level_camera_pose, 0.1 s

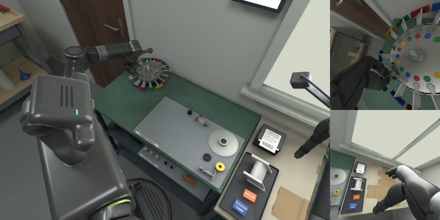R 345 402 202, 0 100 0, 87 0 50, 96, tips 15 -12 123, 21 106 124, 4 106 125, -13 107 122, -28 104 102. L -218 844 907, -6 94 -34, 47 -27 -84, 1, tips 14 -39 124, 23 -54 125, 6 -55 125, -10 -43 56, -22 -41 51. Base. Camera 943, -1 80 59, 100 1 0
R586601300500600500587500550096t500500500i500500500m500500500r500500500l500500500 L446711477494594466547473416001t500500500i500500500m500500500r500500500l500500500 B500500500

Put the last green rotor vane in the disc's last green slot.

L446711477494594466548473416000t501486495i498507497m499508496r500501500
